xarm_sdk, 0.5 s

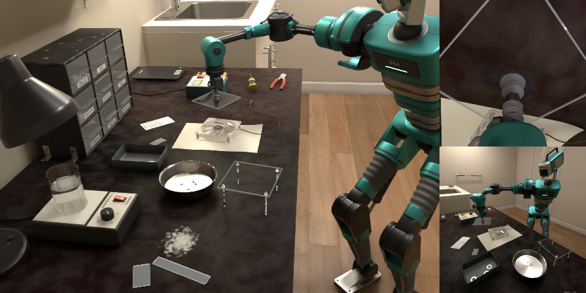R 386 -521 49, 0 0 -100, -97 24 0, 0. Camera 1144 659 625, -47 -74 -48, -82 56 -5
arm.set_servo_cartesian([385.7, -521.3, 49.1, -179.8, 0.0, -104.0])
arm.set_gripper_position(0)

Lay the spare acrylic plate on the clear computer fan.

arm.set_servo_cartesian([390.3, -513.6, 54.9, -179.9, 0.0, -103.9])
